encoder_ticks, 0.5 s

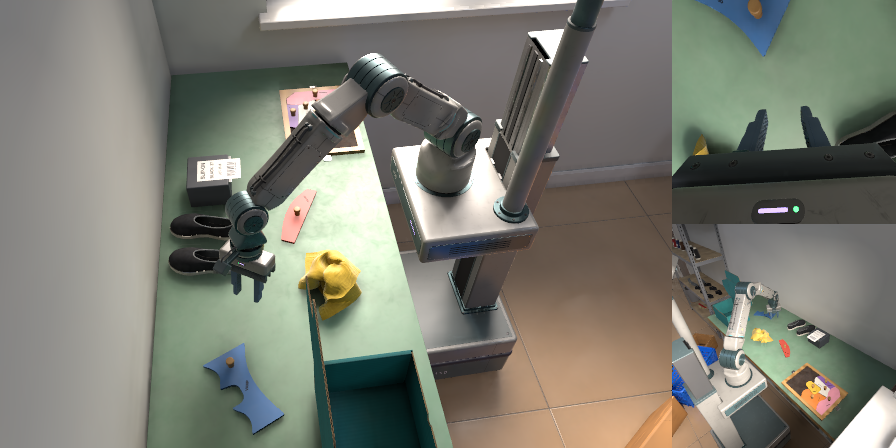R joints -32 42 -6 86 15 43 -40, 601 306 881, 11 17 -98, 84 -54 0, 40. Torso joints 474. Base. Camera 535 1014 1936, -12 -63 -77, -99 16 1
1688,2524,1976,3023,2216,2542,1592,40,474,0,0,2048

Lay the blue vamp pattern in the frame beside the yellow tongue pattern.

1619,2727,1958,2642,2210,2712,1670,40,474,0,0,2048
